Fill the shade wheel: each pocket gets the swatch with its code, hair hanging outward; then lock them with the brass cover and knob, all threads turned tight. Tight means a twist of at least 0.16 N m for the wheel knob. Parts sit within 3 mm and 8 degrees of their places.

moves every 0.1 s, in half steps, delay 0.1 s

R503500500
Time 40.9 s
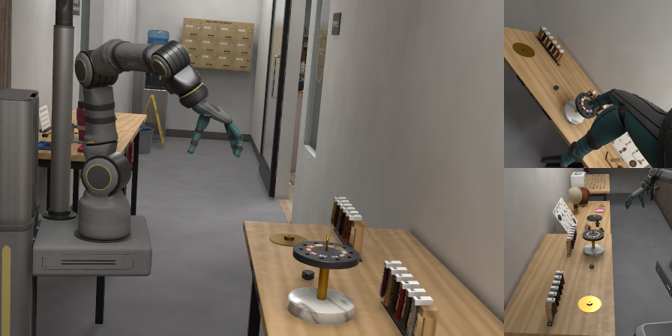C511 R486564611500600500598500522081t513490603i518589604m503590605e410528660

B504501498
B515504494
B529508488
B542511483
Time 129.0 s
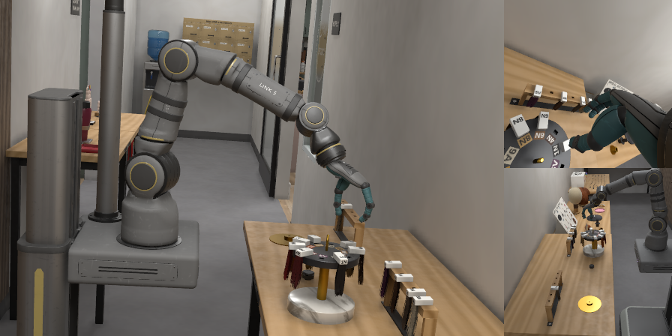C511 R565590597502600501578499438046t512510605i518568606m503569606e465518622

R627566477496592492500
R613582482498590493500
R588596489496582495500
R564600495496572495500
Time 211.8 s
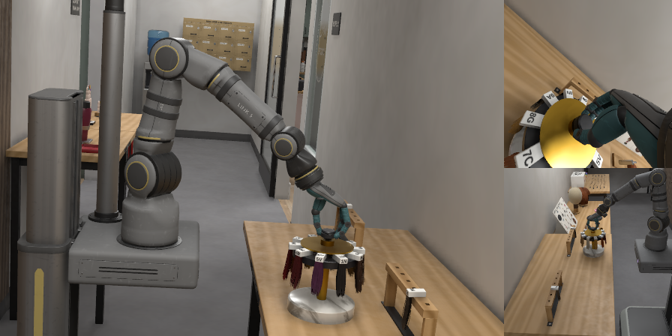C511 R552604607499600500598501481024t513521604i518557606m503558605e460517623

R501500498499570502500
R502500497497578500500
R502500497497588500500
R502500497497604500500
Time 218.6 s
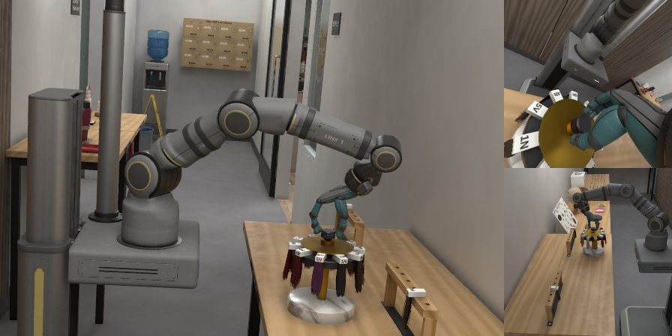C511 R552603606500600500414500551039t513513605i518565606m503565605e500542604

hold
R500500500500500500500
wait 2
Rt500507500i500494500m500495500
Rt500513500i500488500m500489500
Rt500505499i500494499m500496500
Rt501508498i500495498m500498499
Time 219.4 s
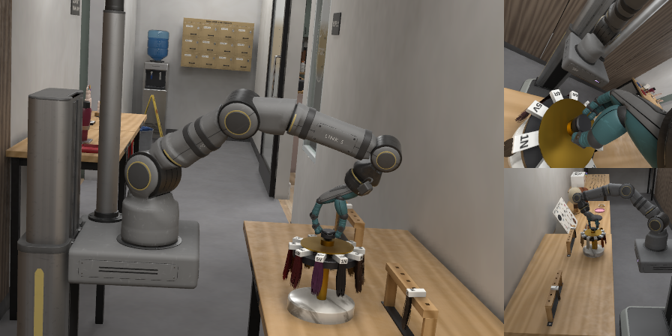C511 R552603606500600500414500551034t513516605i518562606m503563605e500542604

Rt501515495i500492497m500498498
Rt502521494i500488497m500495498
R498498499500510500500
R497498500500530500500i499488497m501495499
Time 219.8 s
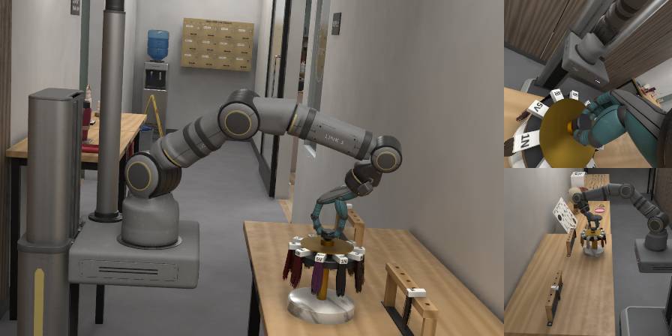C511 R552603606500600500414500551025t513521604i518558605m503558604e500542604

R497498500500562500500
R499498502500594500500
R499498502500620500500t503520494
R499500502500634500500
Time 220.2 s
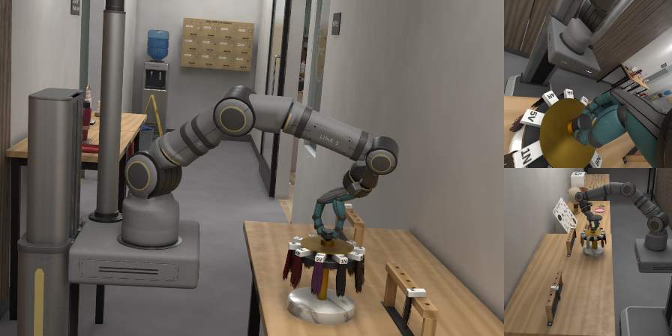C511 R552603606500600500432501573024t512521604i518558605m504558605e497540602

R499500502502638501500
R500498500503638500500
R502498501501638498500
R502498501500638500500
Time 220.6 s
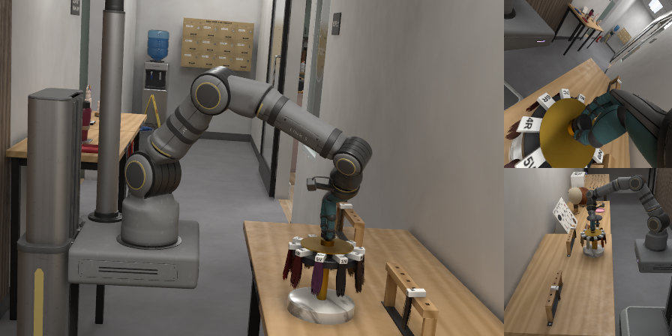C511 R552603607500600500504500600024t512521604i518557605m504558605e484529602

R502498501500638500500
R502500501500638500500
R502500501500632500500
R500498500500616500500
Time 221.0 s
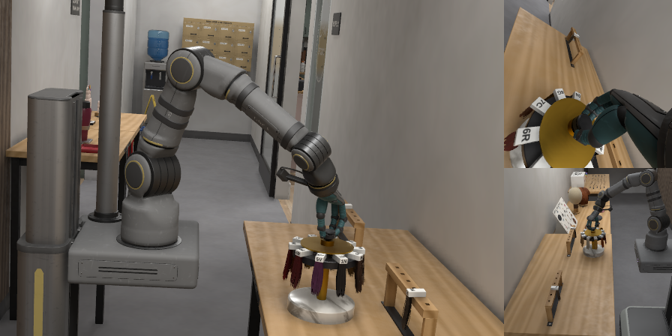C511 R552603607500600500576500566024t512521604i518557605m504558605e470520612

R501500498498602499500
R501500498498588499500t505519494m500495498
R503498500498576499500t504517495
R502498501501568498500
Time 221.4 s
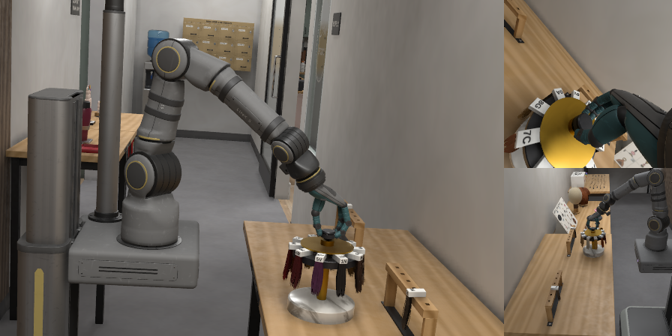C511 R552604607499600500599501513024t512522604i518558605m504558605e462517621

R503500502501564498500
R503500502501562498500t502512497i499491498m500497499
R503500500500570500500t502514496i499489497m500496499
R503500500500580500500t503516496i499488497m500495499
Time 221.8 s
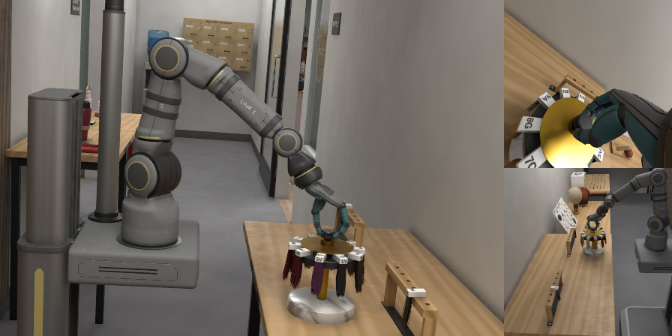C511 R552604607499600500595501469024t513522604i518559605m503558604e460517624

R504498498498590499500t503518494i499487496m500494498
R504498498498606499500
R505500496498620499500
R502500497497622500500t503516495i499488497
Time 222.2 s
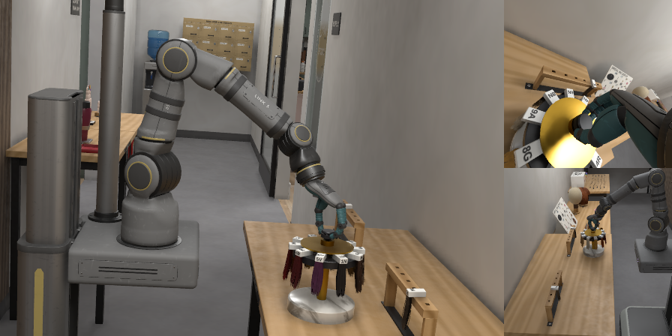C511 R552604607500600501569501428024t513522604i518559605m503558604e464518623

R502502497497612500500t503517495
R502502497499600502500t503519495i500488497
R500504497500588500500
R500504497500580500500t505519494
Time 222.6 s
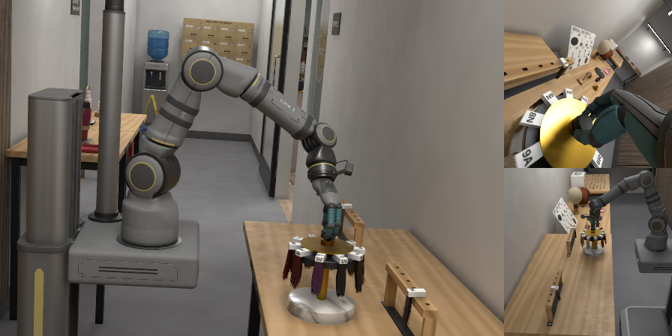C511 R553604607500600500510500401024t512521604i518558605m503558604e478522621

R500504497500576500500
R500502497500572500500e553534489
R498502496502570501500t509519494
R498502496502564501500
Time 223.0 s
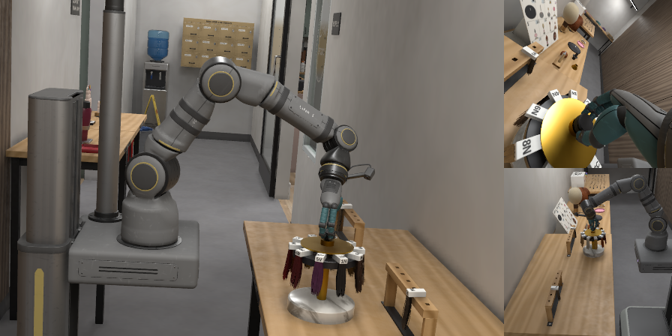C511 R553604607501600500466500406023t508522604i519557605m503558604e487527620

R497502498500556503500t513519494m500494498
R497502498500540503500
hold
R496502502502510501500
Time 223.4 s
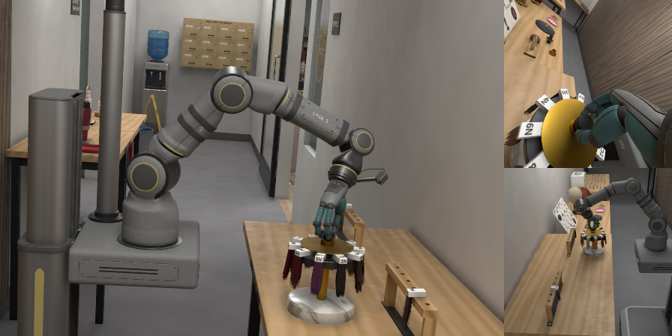C511 R553604606500600500440500420023t511522604i519556605m503559604e494532619

hold
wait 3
R496500502t505512498i499495499m500496499
R496498502t501502500i500499500m500499500
R496496502t500499500i500501500m500501500
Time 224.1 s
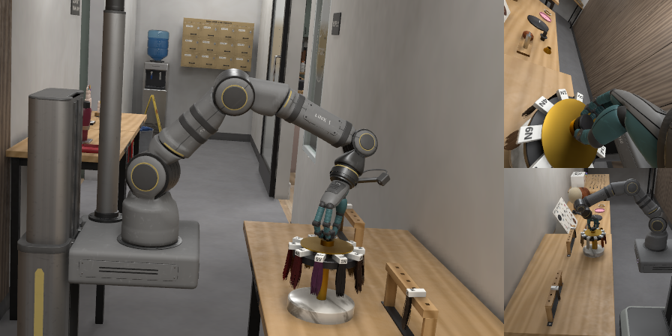C511 R553604606500600499435499424023t512522604i520556605m503559604e494532619

Rt500499500i500502500m500502500
R497496500t500499500i500502500m500502500
Rt500498500i500502500m500503500
R498494499t500492499i499507500m500507500
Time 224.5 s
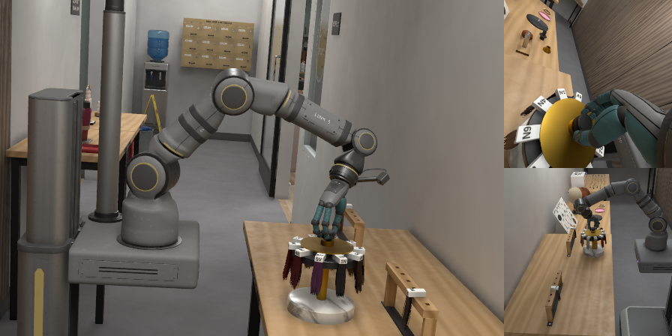C511 R552604606500600500434500425028t512519604i520559605m503561605e494532619

R500492500t501485499i499515500m500513500
R500482500t501482500i498518500m500517500
R500470500500498500500t501485500i499515500m500514500
R492456507500488500500i499509500m500507500
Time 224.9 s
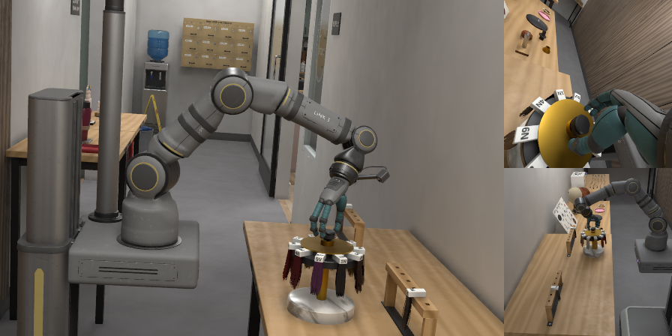C511 R552602607499600500434500425059t513504604i519575605m503576605e494532619

R483444512500476500500t500496500
R466430509500452500500
R449418502500432500500
R434412495500420500500
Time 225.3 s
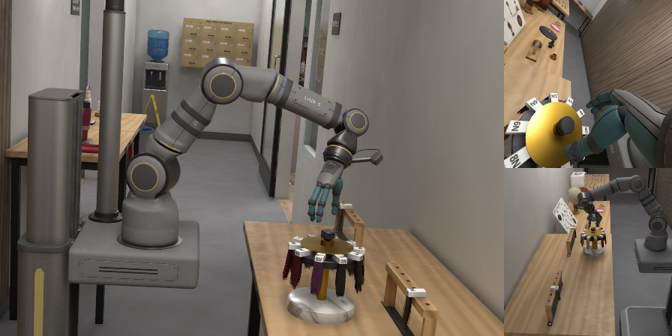C511 R549592608500600500449500414070t513498604i518581605m503580605e487527620

R425414494500416500500
R427426501500420500500
R432440507499430502500
R446460512499448502500
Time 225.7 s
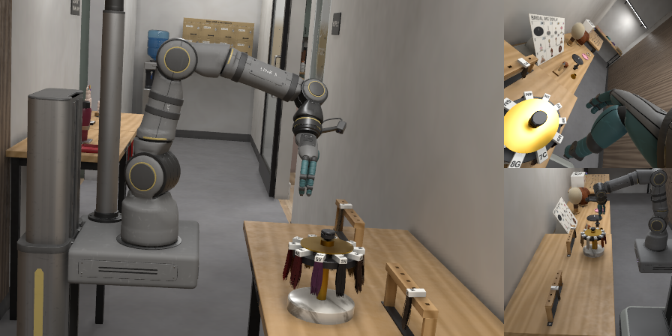C511 R537578608500600500494500400070t513498604i518581605m503580605e462517625

R462478514499464502500
R479492512500480500500
hold
hold
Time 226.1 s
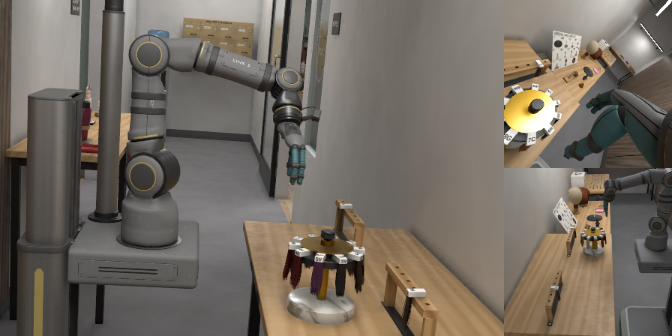C511 R530574610500600500514500401070t513498604i518581605m503580605e447517630

hold
hold
hold
hold
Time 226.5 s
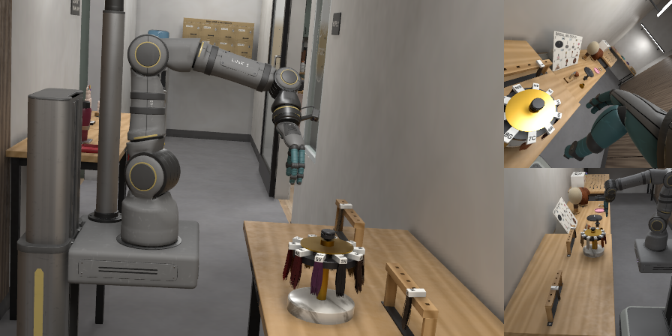C511 R530574611500600500515500401070t513498604i518581605m503580605e446517630

hold
hold
hold
hold
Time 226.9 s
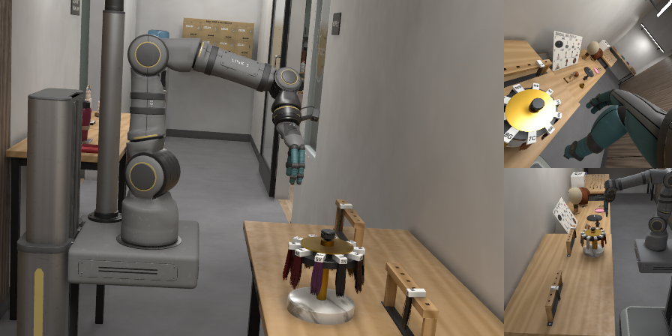C511 R530574611500600500515500401070t513498604i518581605m503580605e446517630

done
